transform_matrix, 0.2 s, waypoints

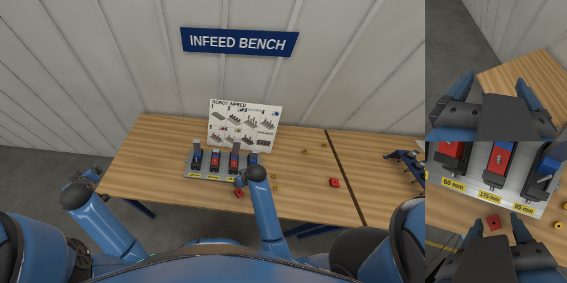R 414 -155 97, 25 7 -97, 35 -94 2, 62. L 393 507 265, 58 55 -60, 71 -70 5, 94. Base. Camera 105 -2 851, 61 -2 -80, -3 -100 0
right matrix: 0.902 0.353 0.248 0.414 0.347 -0.935 0.070 -0.155 0.257 0.023 -0.966 0.097; gripper: 0.062
left matrix: 0.392 0.710 0.585 0.393 0.455 -0.702 0.548 0.507 0.800 0.051 -0.598 0.265; gripper: 0.094
base: 0.000 0.000 0.000

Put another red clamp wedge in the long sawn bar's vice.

right matrix: 0.854 0.480 0.201 0.382 0.467 -0.877 0.111 -0.160 0.230 0.000 -0.973 0.089
left matrix: 0.392 0.710 0.585 0.392 0.455 -0.702 0.548 0.507 0.800 0.051 -0.598 0.265
